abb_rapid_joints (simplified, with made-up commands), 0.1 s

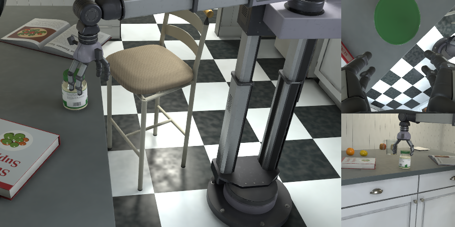R joints 71 211 232 0 -90 156, 353 -873 126, 0 0 -100, -68 73 0, 104, tips 18 -60 147, 18 60 147, -18 60 147, -18 -60 147. Torso joints 952. Camera 1577 -889 868, -80 19 -57, 18 98 8
MoveAbsJ [70.8,210.9,232.3,-0.3,-89.8,156.4], v10, fine, tool0;
g_MoveTo 104.4;
Set_thumb [18.5,-60.3,146.6];
Set_index [18.4,60.1,146.8];
Set_middle [-18.4,59.7,146.9];
Set_ring [-18.4,-60.0,147.0];
Set_torso [951.9];

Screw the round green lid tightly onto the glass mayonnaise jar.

MoveAbsJ [68.5,203.0,224.2,-0.2,-89.9,158.7], v400, fine, tool0;
g_MoveTo 105.2;
Set_thumb [18.5,-60.8,146.4];
Set_index [18.4,60.6,146.8];
Set_middle [-18.4,60.2,146.8];
Set_ring [-18.4,-60.5,146.9];
